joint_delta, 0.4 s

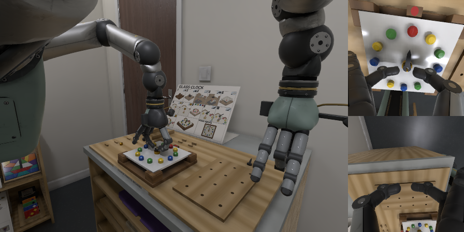R joints 134 60 -135 109 -78 18 -48, 478 -393 125, -1 1 -100, -100 -1 1, 18, tips 0 -19 129, 23 99 132, 0 17 130, -23 102 129. L joints 111 5 -111 108 -66 14 -75, 428 -31 64, 0 0 -100, 4 -100 0, 23, tips 0 21 129, 23 -97 134, 0 -19 131, -23 -98 133. Torso joints 706. Base. Camera 93 -452 303, 69 69 -22, 71 -71 0

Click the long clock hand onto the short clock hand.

R500500500500500500500499t500500500i500504496m500500500r500500500 L511504509502493512500501t500500500i500494496m500500500r500496496 B500500500
